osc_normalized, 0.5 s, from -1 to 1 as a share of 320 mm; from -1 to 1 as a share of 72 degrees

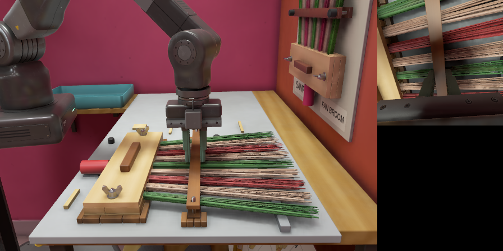R 503 -362 57, 0 0 -100, 98 -20 0, 21. Base. Camera 406 -969 349, 13 93 -34, 99 -15 -4

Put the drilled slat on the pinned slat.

[0.001, -0.001, -0.007, 0.000, 0.000, 0.000, 0.35, 0.000, 0.000, 0.000]
